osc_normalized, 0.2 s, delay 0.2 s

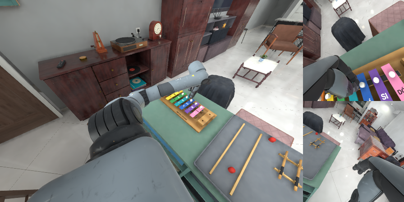R 335 -502 365, 0 0 -100, 100 0 0, 96, tips 17 -13 122, 29 106 123, 6 107 125, -18 107 121. L 588 402 82, -29 -13 -95, -88 -35 32, 0, tips 17 -44 123, 24 -52 125, 6 -48 123, -13 -40 63. Base. Head 62 46. Camera 87 71 576, 33 61 -72, 88 -47 0

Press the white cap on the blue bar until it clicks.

[0.000, 0.000, 0.000, 0.000, 0.000, 0.000, -1.00, 0.000, 0.000, 0.000, 0.000, 0.000, 0.000, 0.000, 0.000, 0.000, 0.000, 0.000, 0.000, -0.005, -0.006, -0.073, -0.014, 0.026, -0.002, 1.00, 0.000, -0.015, -0.001, 0.000, 0.006, 0.000, 0.000, 0.007, -0.001, 0.000, -0.005, -0.006, 0.000, 0.000, 0.000, 0.000, 0.000]
